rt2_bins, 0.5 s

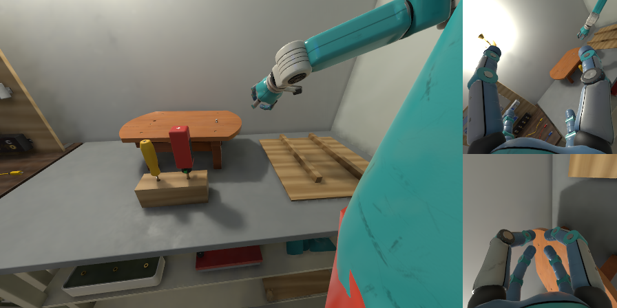R 444 -572 234, 67 -46 -58, 18 86 -48, 22, tips 0 -18 123, 18 0 123, 0 18 123, -17 0 123. L 449 346 578, 34 -94 -7, -94 -34 5, 126, tips 0 73 123, 73 0 123, 0 -73 123, -73 0 123. Base. Head -49 31. Camera 134 -67 366, 56 -64 -52, -75 -66 0

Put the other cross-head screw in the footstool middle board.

0 127 127 128 128 128 126 211 128 128 128 128 128 128 128 128 128 128 128 128 128 128 128 128 128 128 0 128 128 128 128 128 128 128 128 128 128 128 128 131 135 72 128 128
